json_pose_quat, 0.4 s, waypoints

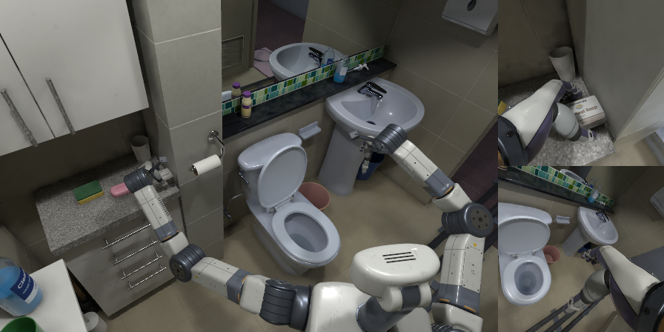R 625 4 196, 0 0 -100, 100 0 0, 96, tips 15 -12 123, 21 106 124, 4 106 125, -13 107 122, -28 104 102. L 475 762 30, 40 -28 -87, -65 -75 -6, 82, tips 15 1 124, 21 -95 126, 4 -95 126, -13 -96 122, -28 -97 106. Camera -265 275 988, 68 12 -72, 23 -97 5
{"right": {"position": [0.625, 0.004, 0.196], "rotation": [0.000, -0.707, -0.707, 0.000], "gripper": 0.096, "thumb": [0.015, -0.012, 0.123], "index": [0.021, 0.106, 0.124], "middle": [0.004, 0.106, 0.125], "ring": [-0.013, 0.107, 0.122], "little": [-0.028, 0.104, 0.102]}, "left": {"position": [0.475, 0.762, 0.030], "rotation": [0.060, 0.903, -0.346, 0.247], "gripper": 0.082, "thumb": [0.015, 0.001, 0.124], "index": [0.021, -0.095, 0.126], "middle": [0.004, -0.095, 0.126], "ring": [-0.013, -0.096, 0.122], "little": [-0.028, -0.097, 0.106]}}

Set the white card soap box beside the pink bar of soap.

{"left": {"position": [0.474, 0.762, 0.025], "rotation": [0.060, 0.903, -0.346, 0.246], "index": [0.021, -0.095, 0.125], "middle": [0.004, -0.096, 0.126]}}
